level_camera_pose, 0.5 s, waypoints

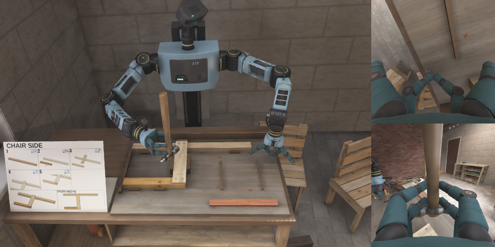R -120 843 938, 78 -1 -63, -63 -2 -78, 16, tips 18 -16 130, 19 16 131, -19 17 131, -19 -17 130. L 331 1024 1043, -1 100 -1, -93 -1 36, 112, tips 19 92 115, 19 -92 115, -19 -7 130, -19 8 130. Base. Camera 1083, -4 61 79, 100 6 0
R470711485578499437437498422016t500500500i500500500m500500500r500500500 L583756511499600499407499536112t500500500i500500500m500500500r500500500 B500500500

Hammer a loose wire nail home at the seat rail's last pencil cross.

R470710485578499437437499422001t500524488i501462476m501463476r501537477 L585756513503600502442501582112i500501500m500501500r500498499
